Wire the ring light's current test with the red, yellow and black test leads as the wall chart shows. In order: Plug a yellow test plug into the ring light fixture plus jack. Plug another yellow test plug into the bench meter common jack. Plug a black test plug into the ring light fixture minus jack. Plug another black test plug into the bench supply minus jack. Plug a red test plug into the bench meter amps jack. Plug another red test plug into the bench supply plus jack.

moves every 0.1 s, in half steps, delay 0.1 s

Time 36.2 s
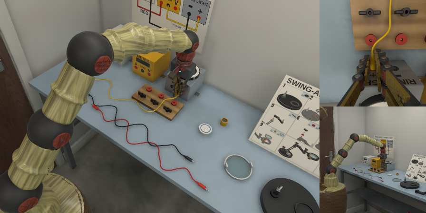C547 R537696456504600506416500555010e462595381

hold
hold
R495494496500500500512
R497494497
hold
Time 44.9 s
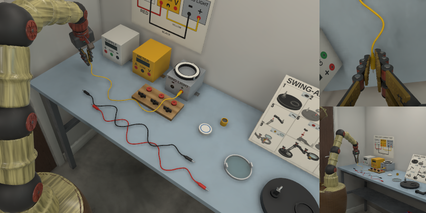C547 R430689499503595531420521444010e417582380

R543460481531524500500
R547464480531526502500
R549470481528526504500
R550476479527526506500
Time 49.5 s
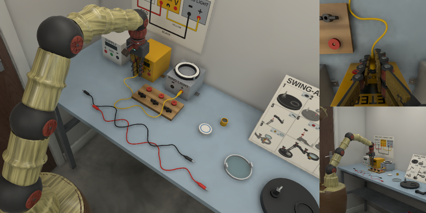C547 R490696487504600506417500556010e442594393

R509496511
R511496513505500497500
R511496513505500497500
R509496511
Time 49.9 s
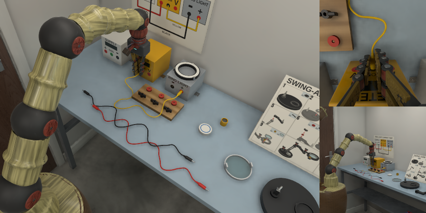C547 R490696488504600506417500556010e443596394

R511496513
hold
hold
R506498508505500497500
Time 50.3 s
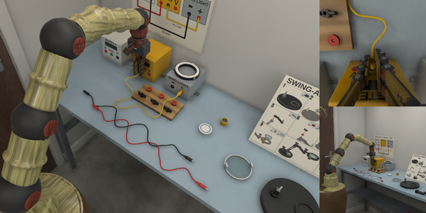C547 R490696488504600505417500555010e443597395

R503498503504500499500
R501498498502500499500
R498496493
R496496493
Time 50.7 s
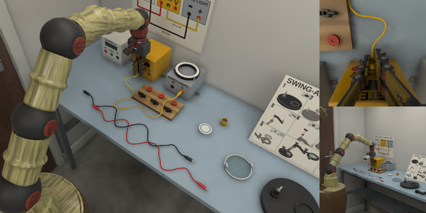C547 R490696488504600506417500555010e442595394

hold
R498496493499500502500
hold
hold
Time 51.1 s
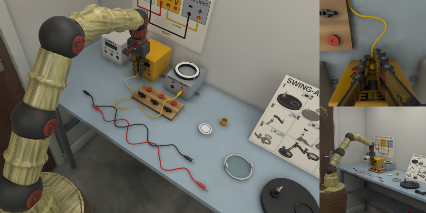C547 R490696488504600506417500555010e442595393

R497496495500500500512
hold
hold
hold
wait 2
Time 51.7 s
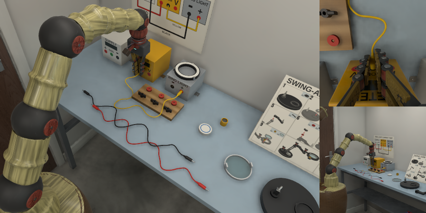C547 R490696488504600506417500556010e442595393

hold
hold
hold
hold
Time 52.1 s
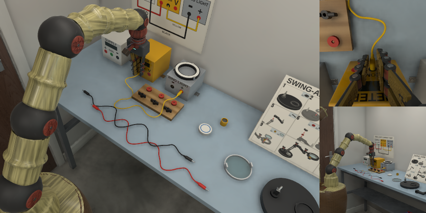C547 R490696488504600506417500555022e442595393

R502498499
hold
hold
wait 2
R501496496
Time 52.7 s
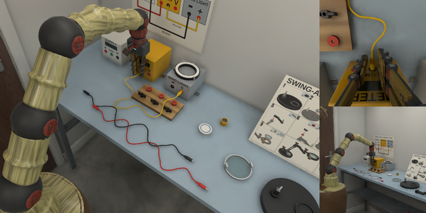C547 R490696488504600506417500555022e442595393

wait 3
R496488486
R494478471
R498464449505506495500
R505458431508512492500
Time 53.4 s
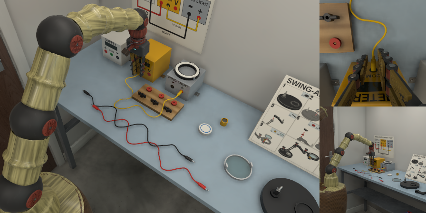C547 R489694484504600506417500556022e440590388

R513458416514520487500
R521466410517526484510
R527472410519530483500
R534476410519530485500
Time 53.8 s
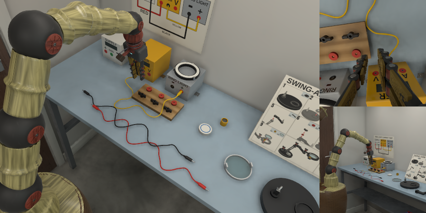C547 R493686465518597518429501570022e432579368

R536480410518530486500
R540484411520532487500
R540488411520532489500
R540490409519532491500
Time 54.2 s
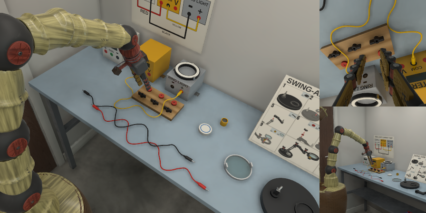C547 R500683449530592525444496583032e425573351

R542490410521532493500
R544494411523532494500
R543496412522534496500
R541498412519534497500e478492467
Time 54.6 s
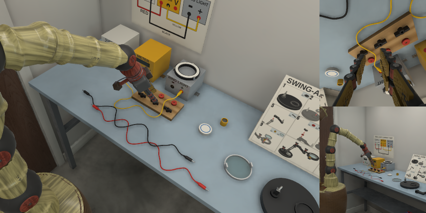C547 R510682428542585532466482592032e419571339

R541500412519534499500e482492474
R544502411518534501500e485496479
R542506410517536505500e488500484
R542506410517536507500
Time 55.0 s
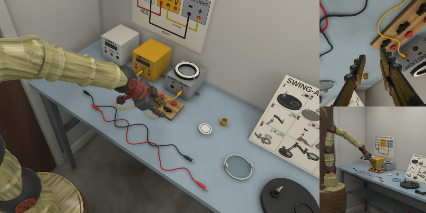C547 R518683410549581533490468594032e415570333

R540508409514536508500
R538514409514536510500
R538520411511536511500
R537524413509536513500
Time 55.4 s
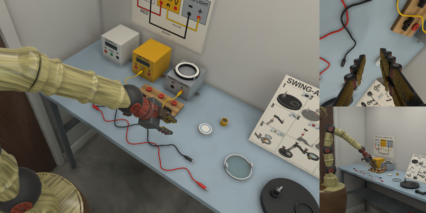C547 R526686392551581529516458589032e414570332

R535528420507536512500
R531530434505534512500
R525528457503528511500
R517524478500520508500
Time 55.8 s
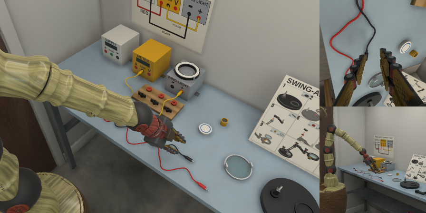C547 R532693378550584521540456580032e420571334

R509514490
hold
R499496498500502500500
hold
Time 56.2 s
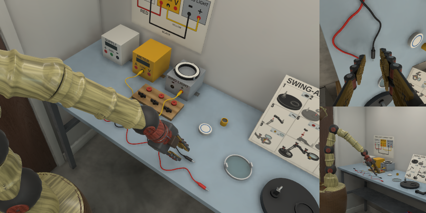C547 R534695377549585518545457579032e423571335

hold
hold
hold
R498496501
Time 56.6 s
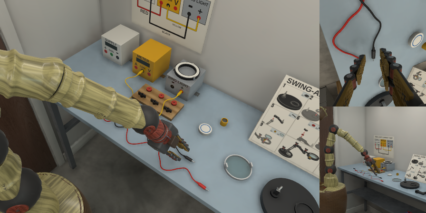C547 R534695377549585518545457579032e423571335

R496496501
hold
hold
hold
R507502504495500511490
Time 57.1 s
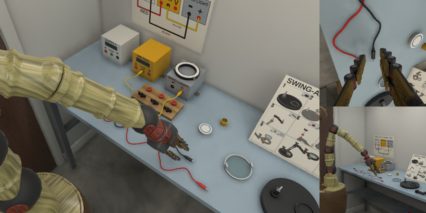C547 R533695378549585518545457579032e422571335

R516508509490500522500
R526516511486500529500
R526522511485500531500
R522526510483500531500
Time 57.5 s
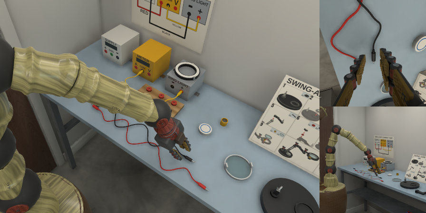C547 R538698380532594510552474582027e436573340

R517528507483500531500
R513526506485502531500
R509522505486502527500
R506516502491500518500
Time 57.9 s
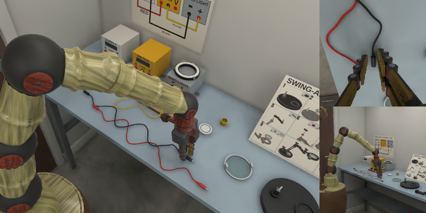C547 R541704381512599500555493583022e452579348

R500510500495500509478
hold
R496502499
hold
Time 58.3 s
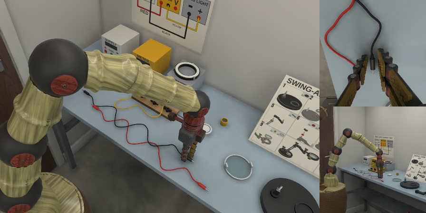C547 R542706382506600497556499583021e456581349

hold
hold
hold
hold
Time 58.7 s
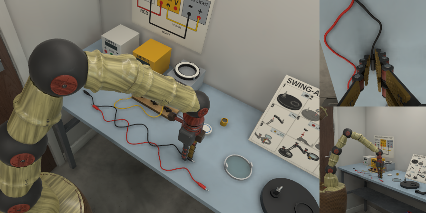C547 R542706382506600497556500583010e456581349

hold
R496488499
R496472499
R496448505505494491500
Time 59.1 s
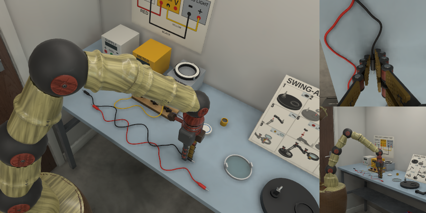C547 R542705381506600496556500583010e455581349

R495430511511488484500
R491420516514482479500
R490418520517478476500
R491420524516474473500
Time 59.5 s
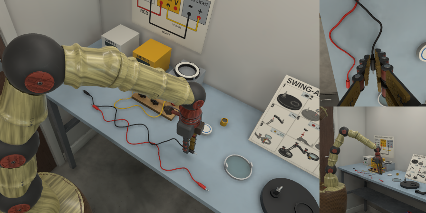C547 R541691384517598505547488588010e441575343

R490420528514474473500
R486424535512474472500
R483426539510472474500
R481430545508472473500
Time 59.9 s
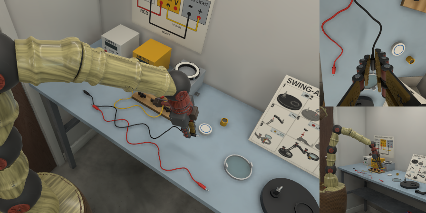C547 R539676391534592519525472593010e425571337

R480434550506470473500
R475446558503470474500
R474458563499470475500
R472472569496468476500
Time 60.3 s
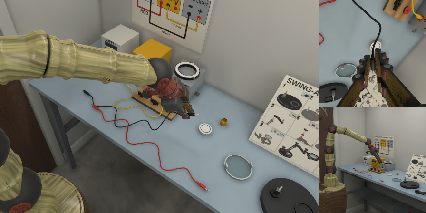C547 R535663402546584530499467594010e416570333

R469486572493466479500
R467500574488466482500
R469514572483468487500
R470526570479468492500
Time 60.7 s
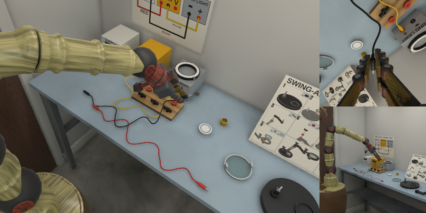C547 R528663420550579535470479593010e417570335

R471532567478468496500
R472540561479468500500
R474546555477468506500
R475554551474470509500
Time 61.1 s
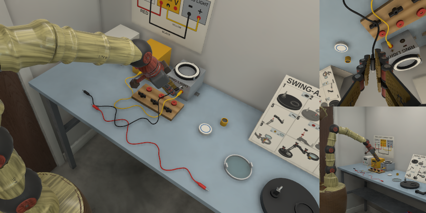C547 R522671433542585531449494586010e424572343

R478558550476470512500
R481560546477472514500
R486560544477474516500
R493560546476474518500
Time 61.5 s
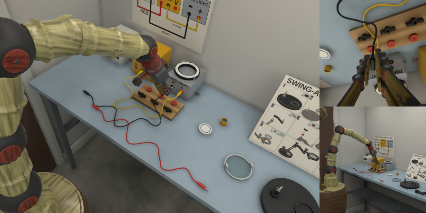C547 R519684444528593522433503574010e435576357

R499558549478474519500
R509548548479474521500
R514534546481478522500
R517516536486484519500
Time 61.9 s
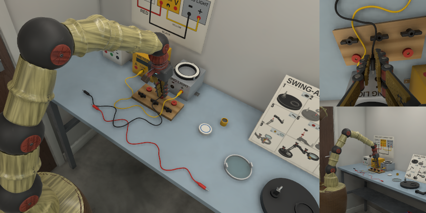C547 R519695453512599511421503561010e449586374

R512506522492490512500
R506498508496494505500
hold
hold
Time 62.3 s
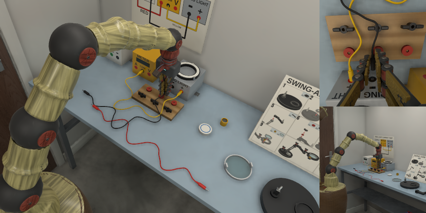C547 R522697457503600506417500555010e453590379

hold
R500498500
hold
hold
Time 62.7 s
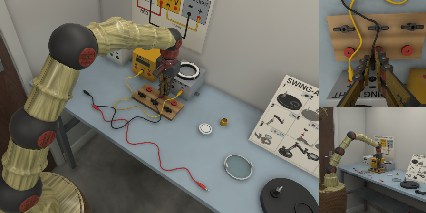C547 R522697458504600506417500555010e453590379

R501496498
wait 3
R500498500
R504498501
R507496504500498500500
R507496504
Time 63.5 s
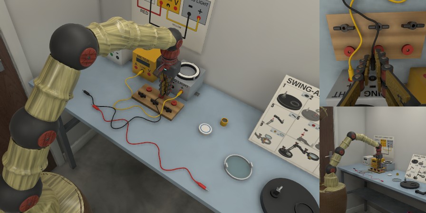C547 R523697458504600506417500555010e454591380

R507496504500498500500
R507496506
R504496507
R504498507
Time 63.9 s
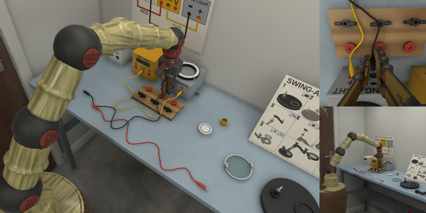C547 R524696460504600506416500554010e455592381

R504496507
R506496508502500499500
R507498510
R508498508502500499500
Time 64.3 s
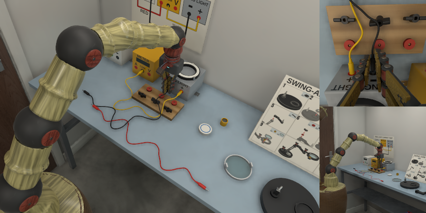C547 R525696462504600506416500554010e456593382

R508496508502500499500
R507496510503500497500
R509496513
R509496513
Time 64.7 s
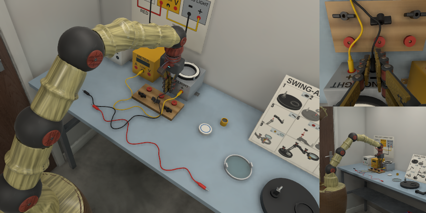C547 R526696463504600506416500554010e457595384

R509496513
R509498513505500497500
hold
hold
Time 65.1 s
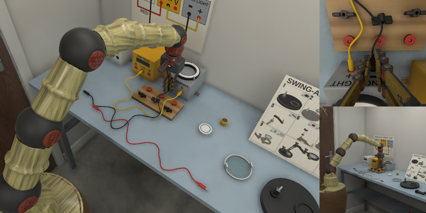C547 R526696463504600505416500554010e458596384

R506498508505500497500
R503498503
R501498498502500499500
R497496495
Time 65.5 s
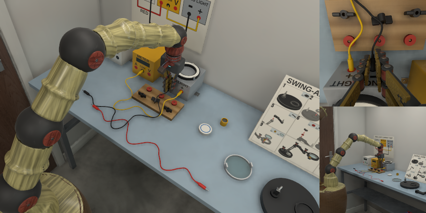C547 R526696463504600506416500554010e457595384

R498496493500500500500
hold
hold
R497498495500500500512
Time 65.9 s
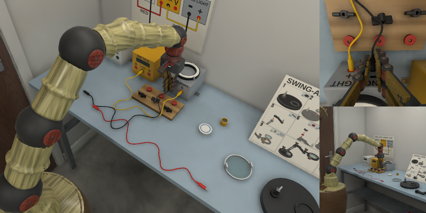C547 R526696463504600506416500554010e457594383

hold
hold
hold
hold
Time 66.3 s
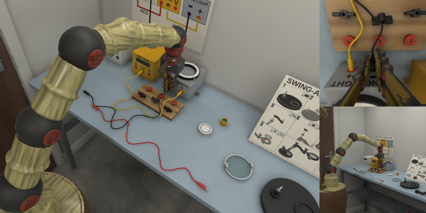C547 R526697462504600506416500554014e457594383

R500496500
hold
hold
R499496498
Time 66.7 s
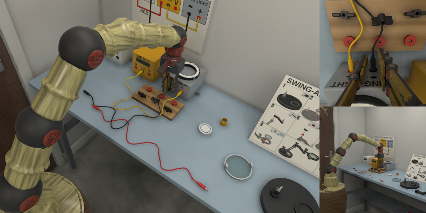C547 R526697463504600506416500554022e457594383

hold
hold
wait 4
R497496497
hold
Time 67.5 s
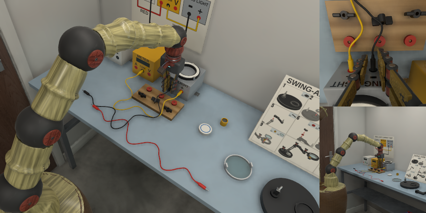C547 R526696462504600506416500554022e457594383

R499496498
hold
R499496496
R496492493
R490490491500502500492
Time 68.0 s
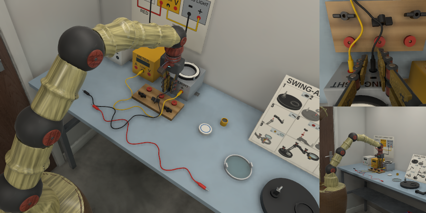C547 R526696462504600506416500554022e456594382

R485488487500504500500
R481488486502512501500
R479490486502522501500
R479490486502530501500
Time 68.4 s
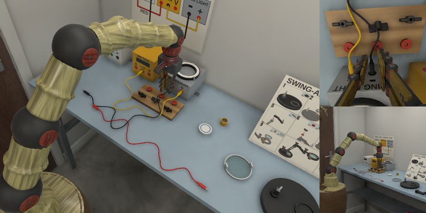C547 R522694460504600507421499561020e454591380

R477494485504536501500
R479494486504538501500
R479496486504536501500
R483498487504532501500
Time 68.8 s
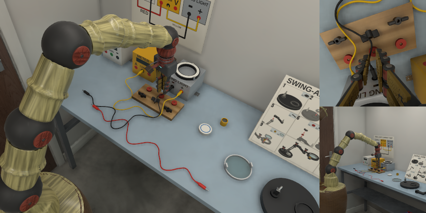C547 R518694457506600508440497580014e450587376

R487500488502524501500
R492498492502514501500
hold
hold
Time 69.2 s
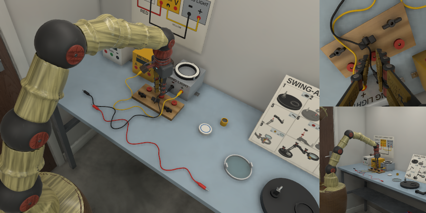C547 R516694456506599509450495586014e448586375

hold
R499502496
R500506492
R498512491
R498516493
